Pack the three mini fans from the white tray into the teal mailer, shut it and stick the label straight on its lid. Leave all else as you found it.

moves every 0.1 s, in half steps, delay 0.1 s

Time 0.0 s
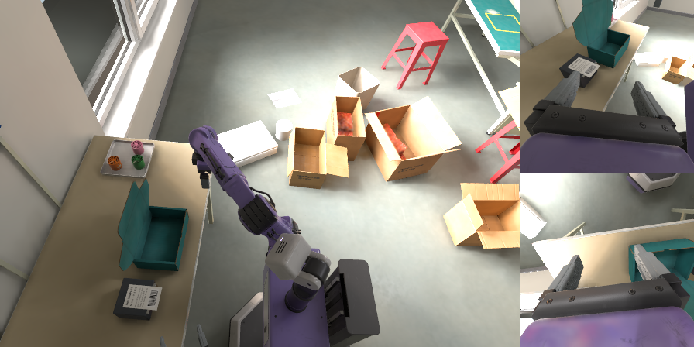C556 R468758424500600500498500400094e512697353 L459758287464540585593514533094e525757174

hold
R500498500 L500496500
R500490500e500490500 L500490500e500490500
R500478500e500478500 L500478500e500478500
R500466500e500464500 L500466500e500464500
R500454500e500454500 L500454500e500454500
R500444500e502448500 L500444500e500448500
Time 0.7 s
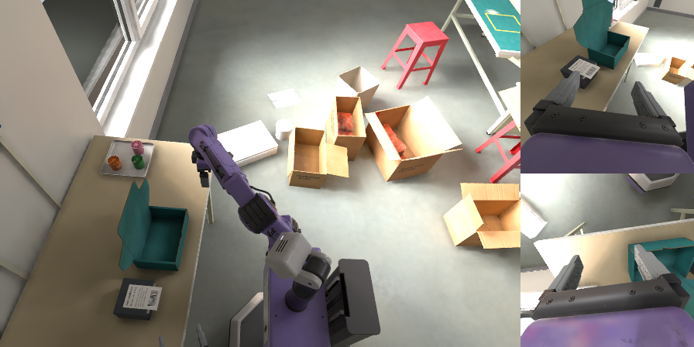C556 R468755424500600500498500400094e512694353 L459755287464540585593514533094e525754174

R500436500e504446501 L500438500e498444500
R500438500e504446501 L500438500e498444500
R500442500e502446500 L500442500e500446500
R500446500e500446500 L500446500e500446500
R500446500e500446500 L500446500e500446500
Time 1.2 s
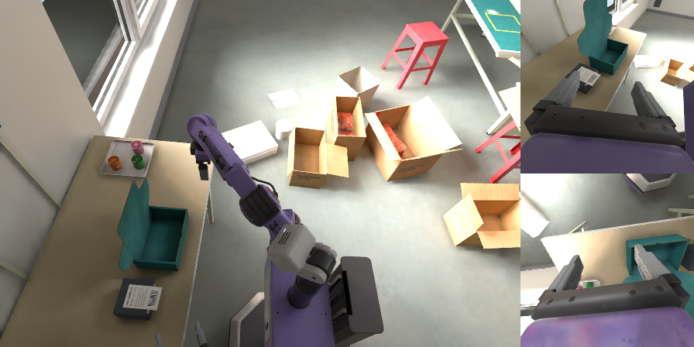C556 R468742424500600500498500400094e512683353 L459743287464540585593514533094e525742174

R500446500e500446500 L502446500e500446500
R500448500e500446500 L502448500e500448500
R500448500e500446500 L502448500e500446500
R500446500e500446500 L500446500e500446500
R500448500e498448500 L500446500e500446500
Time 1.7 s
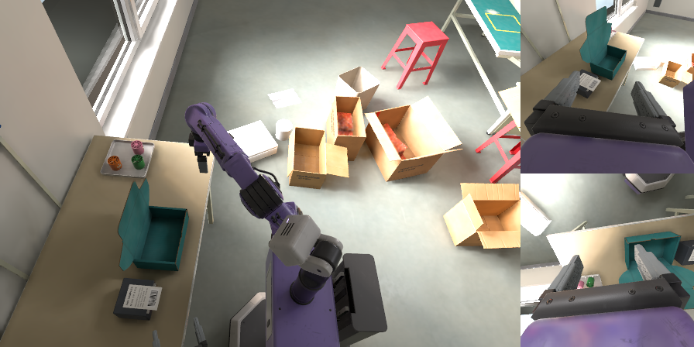C556 R468731424500600500498500400094e512671353 L459731287464540585593514533094e525731174

R500448500e500448500 L500446500e500448500
R502448500e500448500 L500448500e500448500
R500446500e500448500 L500446500e500448500
R500446500e500448500 L500448500e500448500
R500448500e500448500 L500448500e500448500
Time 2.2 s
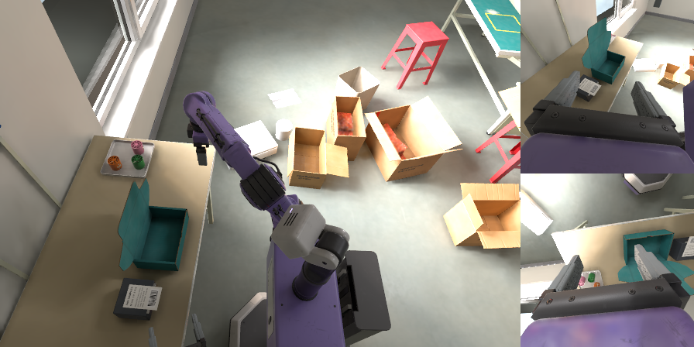C556 R468719424500600500498500400094e512660353 L459720287464540585593514533094e525719174

R500450500e500448500 L500450500e500448500
R500450500e500448500 L500450500e500448500
R500450500e498448500 L500450500e500448500
R500450500e498448500 L500448500e500448500
R500452500e498448500 L500452500e500450500
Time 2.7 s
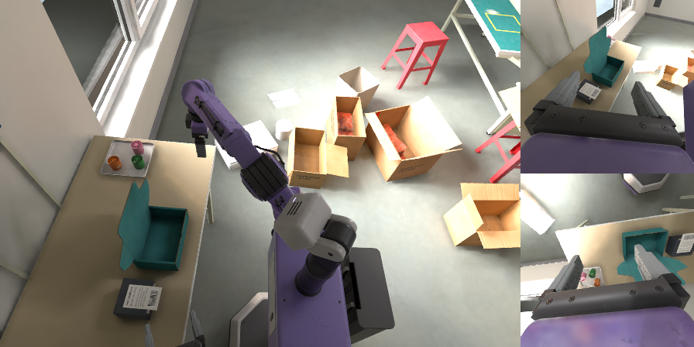C556 R468708424500600500498500400094e512649353 L459709287464540585593514533094e525708174

R500460500e496450499 L500458500e502452498
R502470500e496462499 L500472500e502464498
Re498478500 L500484500
hold
hold
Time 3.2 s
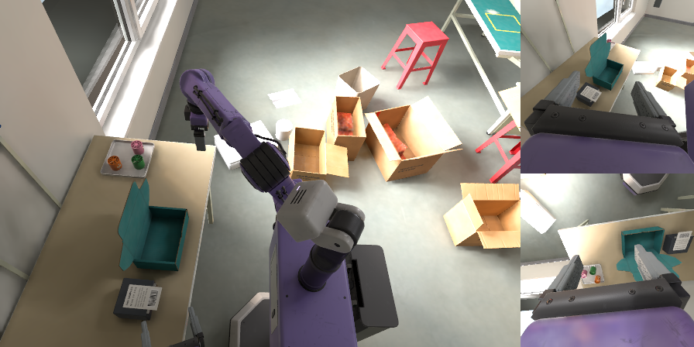C556 R468701424500600500498500400094e512640353 L459701287464540585593515533094e525699174

hold
hold
R500498500e518490513
Re531482523
hold
hold
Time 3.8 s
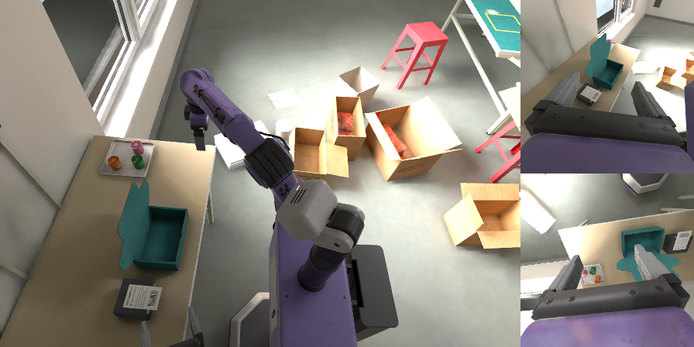C556 R468700424500600500498500400094e514638354 L459701287464540585593514533094e525699174

hold
hold
hold
B500500497
B500500491
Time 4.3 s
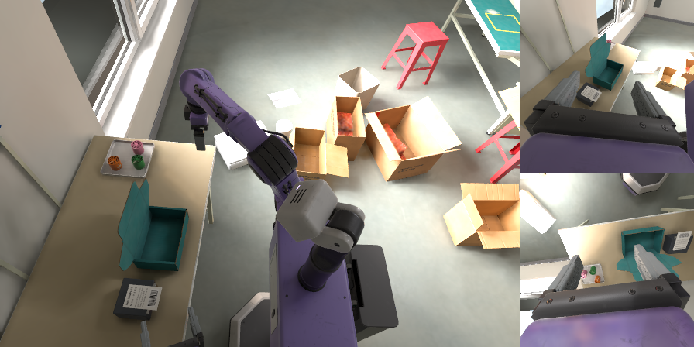C556 R468700424500600500498500400094e516637356 L459701287464540585593514533094e525699174

B500500482
B500500474
B500500467
R502500502 L499500504 B500500461
B500500454
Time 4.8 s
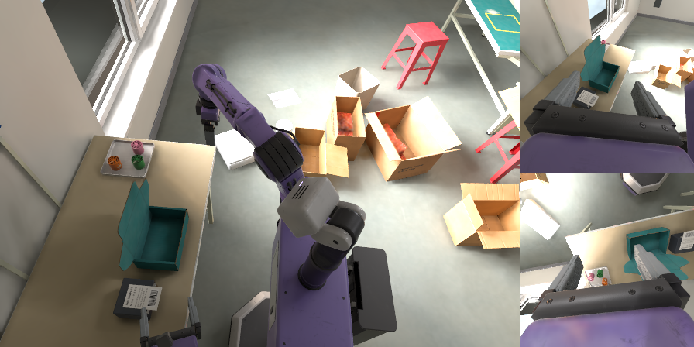C556 R477700431500600500490500400094e519637358 L458701295471540587596514525094e517699176

B500500447
R502500502 B500500441
B500500435
R502500502 B500500430
B500500425
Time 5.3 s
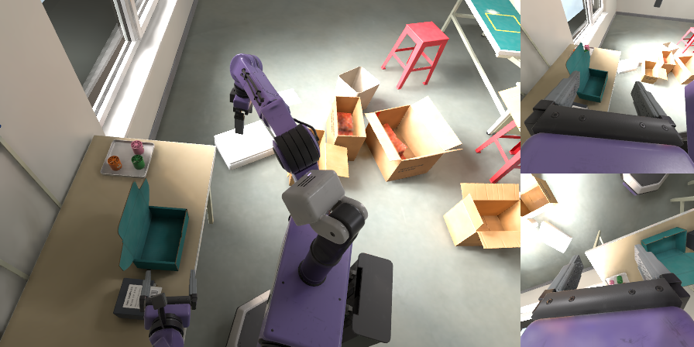C556 R504700444500600500470500404094e530637364 L458701315489540591599514505094e492699186

B500500421
B500500418
B500500415
R502500500 B500500412
L502498500 B500500410
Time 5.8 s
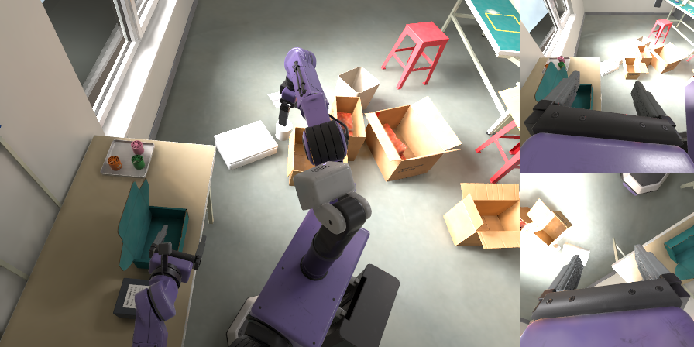C556 R545700453500600500445500417094e547637369 L464701342515540590596514477094e462699208

B500500409
B500500409
B500500410
L500500500 B500500411
B500500412
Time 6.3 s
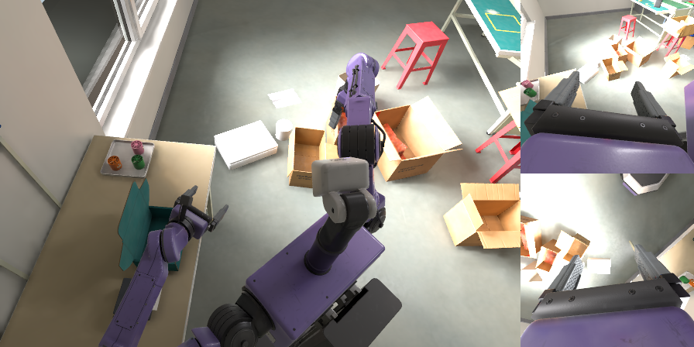C556 R592700449500600500421500438094e567637369 L480701369543540581584514448094e435699242

B500500414
B500500417
B500500421
B500500425
B500500430
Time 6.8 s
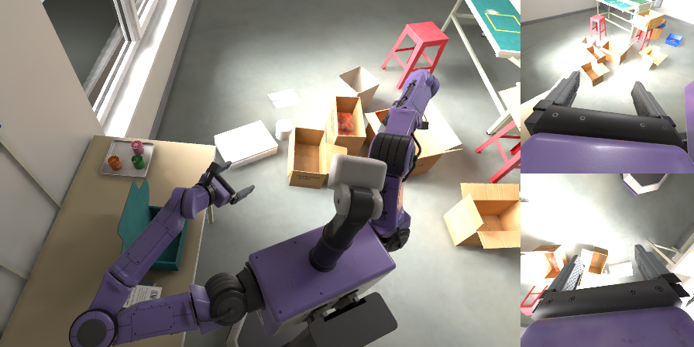C556 R632700432500600500407500464094e585637363 L502701388565540565566514426094e422698281

B500500435
R498498500 B500500440
B500500447
B500500453
L498500498 B500500460
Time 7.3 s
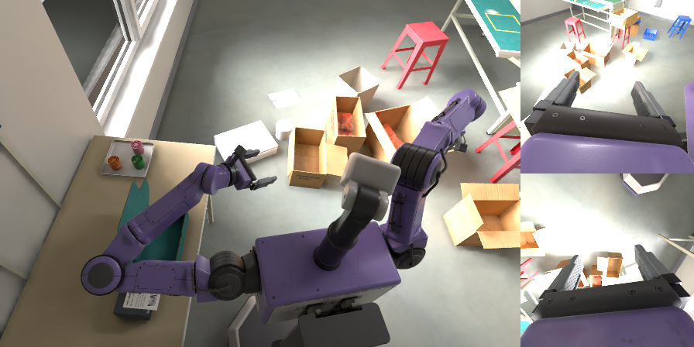C556 R657700413500600500401500485094e596637355 L520701398577540550548514414094e419698311

R498500502 B500500467
B500500475
L498500500 B500500483
R498500502 B500500490
B502500497
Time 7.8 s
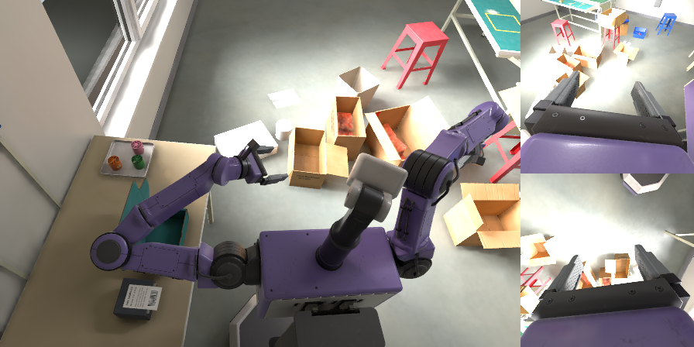C556 R666700403500600500400500494094e601637350 L529701401582540542540515409094e421699326

L498500500 B509500500
B520500501
B533500500
B544500500
B554500500
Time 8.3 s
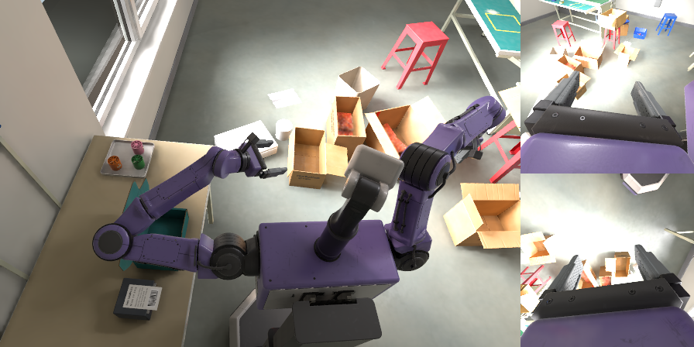C556 R666700411500600501400500494094e601637357 L529701409582539542540515409094e420699333

B561500500
B566500500
B569500500
B571500500
B570500500
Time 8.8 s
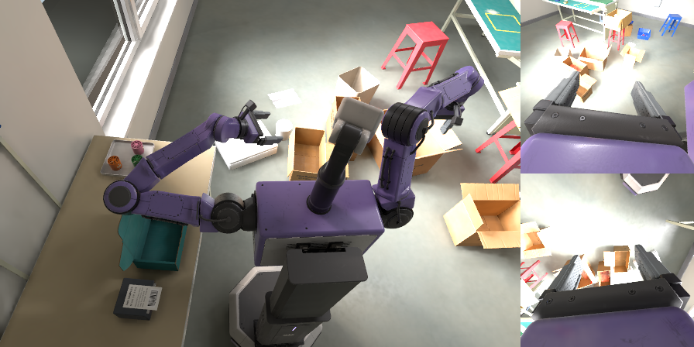C556 R664700444500600500400500494094e600637387 L527701442582540542540515409094e419699364

B567500500
B562500500
B555500500
B546500500
B536500500
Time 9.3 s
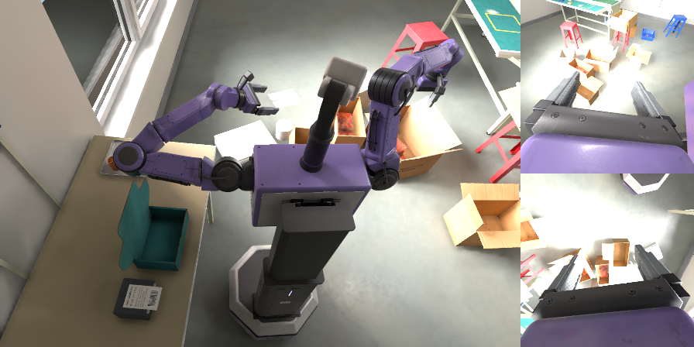C556 R662701476500600500400500494094e598637420 L525701475582540542539514409094e417699397

B525500500
B513500500
B503500502
B499500507
B499500514
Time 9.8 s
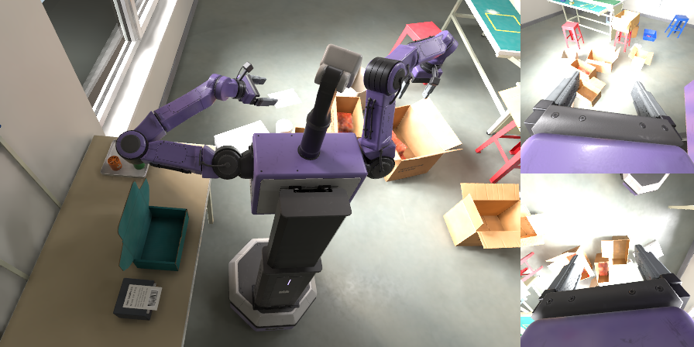C556 R662701485500600500400500494094e597637432 L525701483582540542540514409094e416699408

B500500522
B500500529
R497500506 B500500536
L498500500 B500500543
R498498498 L499498496 B500500549
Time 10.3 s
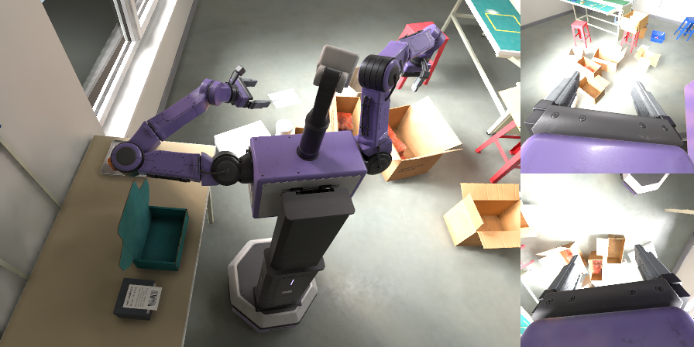C556 R652700495500600500401500485094e594637435 L516701480577540549548514413094e415699397

B500500555
B500500560
L498500502 B500500566
R498500502 L498500500 B500500570
B500500575
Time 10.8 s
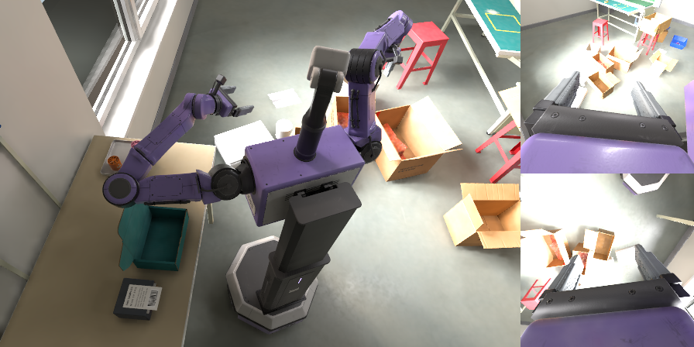C556 R628700514500600500406500465094e583637442 L497701470565540564565514425094e416699370

B500500578
B500500582
B500500585
B500500588
R500500500 B500500590
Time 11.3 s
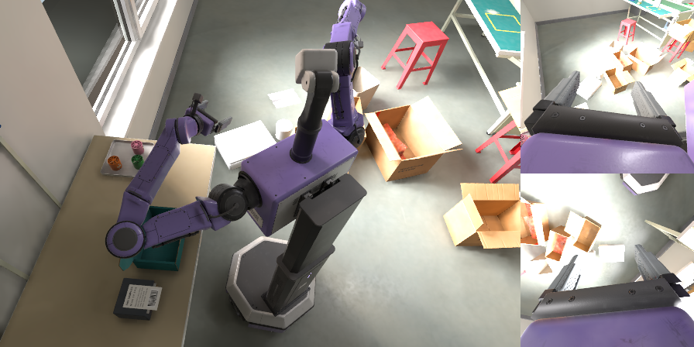C556 R589700530500600500420500440094e567638449 L476701452545540580583514447094e426699333

B500500591
B500500591
B500500591
B500500591
L500500500 B500500590
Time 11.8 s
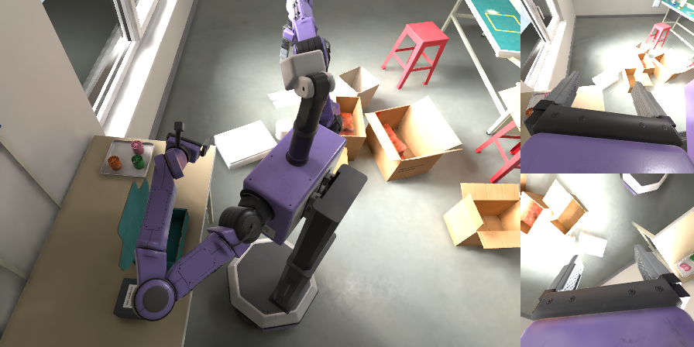C556 R542700534500600500443500418094e547638451 L460701425517540590596514475094e450699297

B500500589
B500500586
B500500584
B500500580
B500500577
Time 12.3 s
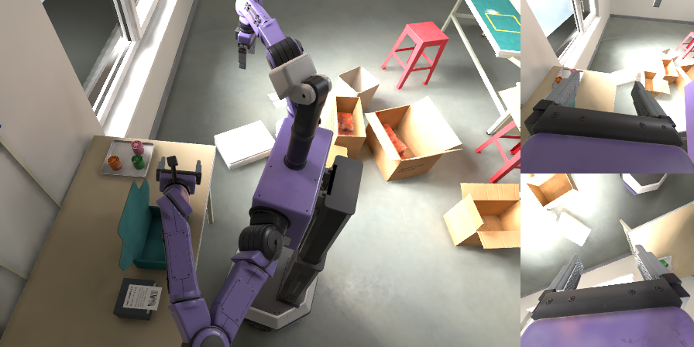C556 R498700525500600500471500404094e528638447 L453701395489540591599514506094e482699270

B500500572
B500500567
B500500562
B500500556
R502500502 B500500551
